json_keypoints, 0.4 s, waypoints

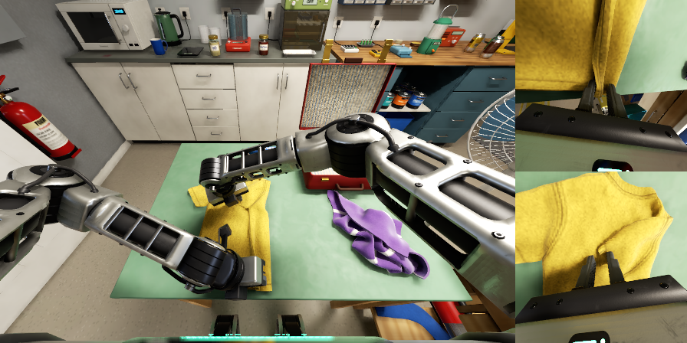R 432 75 26, 27 -12 -96, 33 -92 21, 22. L 197 2 23, 0 -43 -91, 0 -91 43, 22. Base. Head 0 49. Camera 118 0 525, 66 0 -75, 0 -100 0
{"right": {"points": [399.8, 89.4, 140.5, 425.0, 94.2, 21.4, 438.6, 55.7, 30.0]}, "left": {"points": [196.5, 52.9, 131.5, 196.7, -17.2, 31.8, 196.6, 21.0, 13.9]}, "base": [0.0, 0.0, 0.000], "head": [-0.001, 0.849]}

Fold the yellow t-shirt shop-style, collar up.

{"right": {"points": [403.5, 93.9, 161.5, 425.4, 104.6, 42.2, 439.2, 65.7, 48.6]}, "left": {"points": [201.8, 67.9, 152.6, 198.8, 8.0, 46.5, 198.6, 47.9, 32.4]}, "base": [-0.1, 0.0, 0.000]}
